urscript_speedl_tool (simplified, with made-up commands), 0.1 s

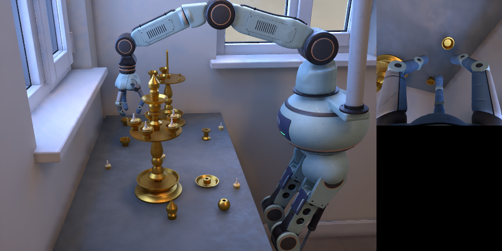R -229 510 1361, -2 100 1, -100 -2 3, 52, tips 0 -34 147, 30 17 146, -29 17 147. Base. Camera 648, 0 39 92, 100 1 0

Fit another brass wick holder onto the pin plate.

speedl(in_tool([0.092, 0.029, 0.175, -0.02, 0.00, -0.26]), a=5)
rq_move(163)
set_thumb([0.000, 0.000, 0.000])
set_index([0.000, 0.000, 0.000])
set_middle([0.000, 0.000, 0.000])
set_base([0.000, 0.000, 0.00])
